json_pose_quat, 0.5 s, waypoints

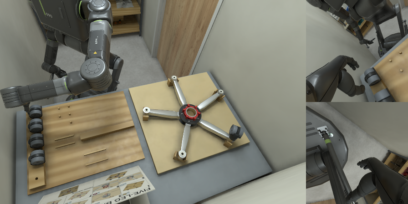R -42 -211 488, -65 53 -54, 3 -69 -72, 96, tips 15 -12 123, 21 106 124, 4 106 125, -12 107 122, -28 104 102. L 438 76 959, 17 -17 -97, 71 70 0, 57, tips 15 -11 124, 23 -83 125, 6 -83 125, -10 -40 66, -22 -39 59. Base. Camera 647 733 1776, -52 -16 -84, -44 89 11
{"right": {"position": [-0.042, -0.211, 0.488], "rotation": [0.364, -0.864, -0.151, 0.313], "gripper": 0.096, "thumb": [0.015, -0.012, 0.123], "index": [0.021, 0.106, 0.124], "middle": [0.004, 0.106, 0.125], "ring": [-0.012, 0.107, 0.122], "little": [-0.028, 0.104, 0.102]}, "left": {"position": [0.438, 0.076, 0.959], "rotation": [0.111, 0.385, 0.915, -0.047], "gripper": 0.057, "thumb": [0.015, -0.011, 0.124], "index": [0.023, -0.083, 0.125], "middle": [0.006, -0.083, 0.125], "ring": [-0.010, -0.040, 0.066], "little": [-0.022, -0.039, 0.059]}, "base": [0.000, 0.000, 0.000]}

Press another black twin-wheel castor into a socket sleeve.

{"right": {"rotation": [0.364, -0.864, -0.151, 0.314], "ring": [-0.013, 0.107, 0.122]}, "left": {"position": [0.437, 0.077, 0.892], "rotation": [0.112, 0.377, 0.918, -0.046], "gripper": 0.056, "index": [0.024, -0.083, 0.125], "middle": [0.006, -0.082, 0.125], "little": [-0.021, -0.039, 0.059]}}
